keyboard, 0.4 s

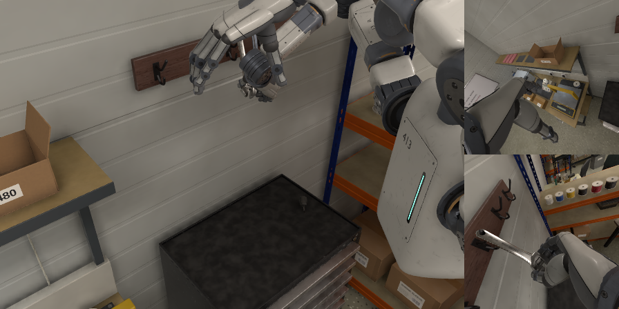R 48 517 1024, -48 61 63, 87 26 42, 38, tips 15 19 125, 21 72 126, 4 73 125, -12 70 122, -28 69 109. L 11 267 547, 0 100 0, 100 0 2, 96, tips 15 12 123, 21 -106 124, 4 -106 125, -13 -107 122, -28 -104 102. Camera 1086, 0 59 80, 100 0 0

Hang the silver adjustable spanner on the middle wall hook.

R> a3 f22 w18 i5 q3 x15
